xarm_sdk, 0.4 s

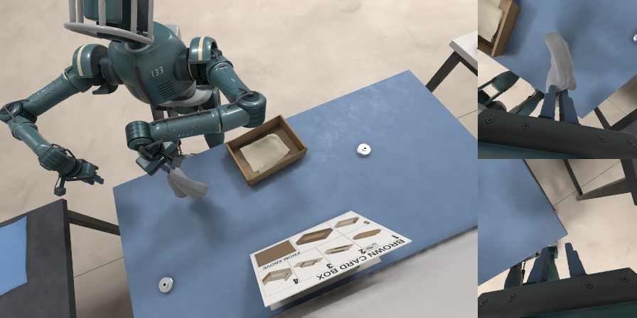R 431 -231 932, 0 0 -100, 9 -100 0, 28. L 427 115 1060, 0 -1 -100, 77 -64 0, 8. Base. Camera 724 438 1776, -41 -12 -90, -5 99 -11
right.set_servo_cartesian([431.0, -230.8, 931.7, -179.9, -0.2, 5.2])
right.set_gripper_position(218)
left.set_servo_cartesian([427.5, 114.8, 1059.7, 179.8, 0.3, 50.1])
left.set_gripper_position(64)
base.move(0.0, 0.0, 0.0)

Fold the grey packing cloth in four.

right.set_servo_cartesian([430.9, -230.8, 931.6, -179.9, -0.2, 5.2])
left.set_servo_cartesian([427.6, 114.6, 1059.6, 179.8, 0.3, 50.2])
left.set_gripper_position(54)
base.move(0.0, 0.1, 0.0)
